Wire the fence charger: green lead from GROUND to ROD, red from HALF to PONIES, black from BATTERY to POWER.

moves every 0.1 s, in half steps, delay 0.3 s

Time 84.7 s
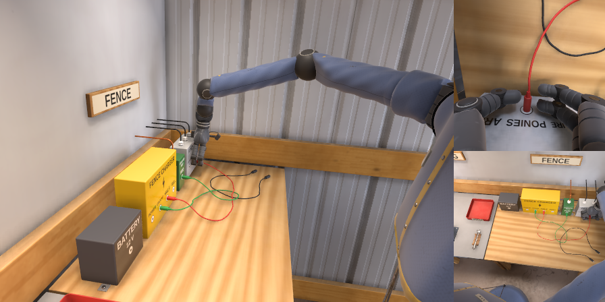C520 R474641577493600498488497401026t500475659i515524660m485524660e584519557

R515458496e511478502
R533440494500504500500
R553436490500512500500
R576448489500530500500
R589466486498546499500
R592484485498558499500e587506535
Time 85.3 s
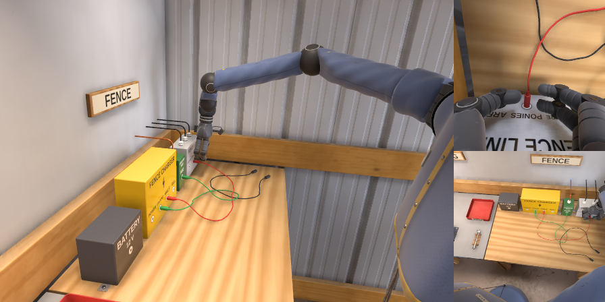C520 R481631576492600499484498401026t500475659i515524660m485524660e592512560

R589494483498564499500e579510530
R586500484498568499500e574516526
R585498485498570499500e569518523
R579496486498570499500e564518520
R579496486498572499500e558512515
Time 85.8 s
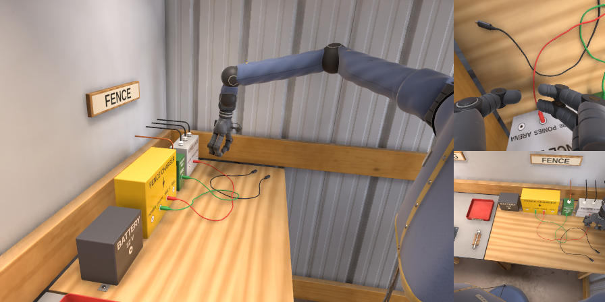C520 R504627574492600503438498422026t500475659i515524660m485524660e616513569

R578498488498574499500e552492509
R577498487498572499500e553490507
R579498486498572499500e555504508
R579498486498572499500e556516509
R581498488498570499500e556506507
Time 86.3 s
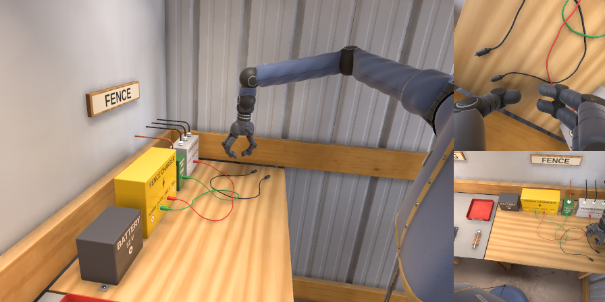C520 R524626571495600507403497476026t500475659i515524660m485524660e633512573

R584502487498570499500e554494503
R582516486498566499500e555508504
R577534487498562499500e550526505
R557558491499552497500e530532506
R533570494499542497500
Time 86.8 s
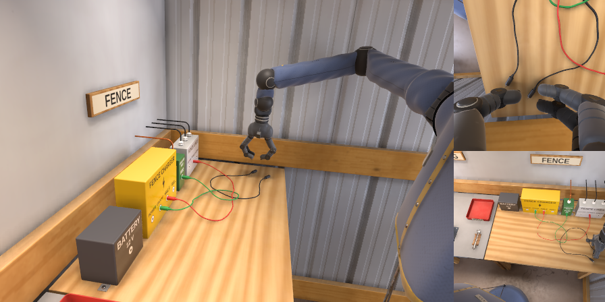C520 R545628568499600508407497538026t500475659i515524660m485524660e650514575

R512566496500524500500
R505552496500508500500
R502528497e496524502
R502506497
hold
